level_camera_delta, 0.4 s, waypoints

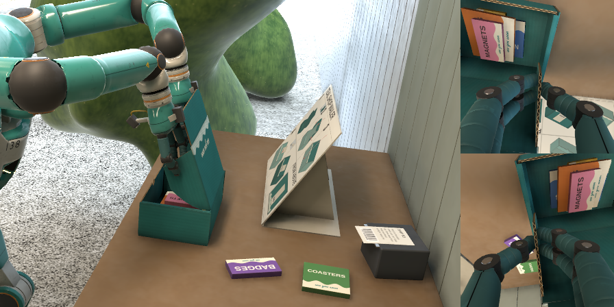R -60 551 1271, 32 95 -2, 22 -5 97, 0, tips 0 -8 146, 12 6 146, -12 8 146. L -38 553 1481, 31 95 -3, 3 3 100, 0, tips 0 9 145, 12 -5 146, -12 -6 146. Base. Camera 728, 4 37 93, 99 -10 0

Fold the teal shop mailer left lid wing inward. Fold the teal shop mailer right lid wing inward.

R493511501499499489500t500513493i500492497m500492497 L494510504499499490500t500487494i500507496m500508497 B500500500
